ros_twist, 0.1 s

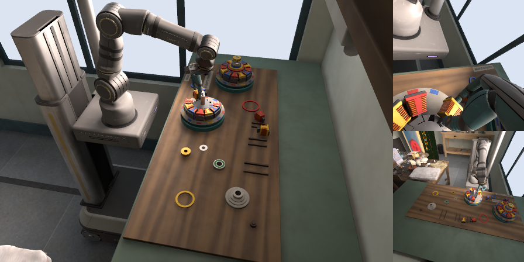R 382 47 96, 11 -22 -97, -50 83 -25, 17, tips 13 18 105, 12 58 105, 6 38 53. Base. Camera 546 -849 765, -13 71 -69, 98 18 0

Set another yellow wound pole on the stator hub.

twist: {linear: {x: -0.001, y: 0.001, z: -0.024}, angular: {x: 0.00, y: 0.00, z: 0.00}}
gripper: {position: 0.002}
thumb: {thumb_x: 0.000, thumb_y: 0.000, thumb_z: 0.000}
index: {index_x: 0.000, index_y: 0.000, index_z: 0.000}
middle: {middle_x: 0.000, middle_y: 0.000, middle_z: 0.000}
cmd_vel: {linear: {x: 0.000, y: 0.000}, angular: {z: 0.00}}
